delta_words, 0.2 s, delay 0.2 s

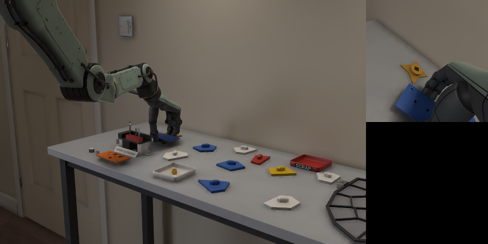R -74 466 1693, 0 100 0, 69 0 72, 55, tips 20 18 149, 30 92 150, 9 92 150, -14 51 67. Camera 499, 0 24 97, 100 1 0

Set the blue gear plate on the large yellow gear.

R up 13 open 13t500493500i500508500m500508500r500498506
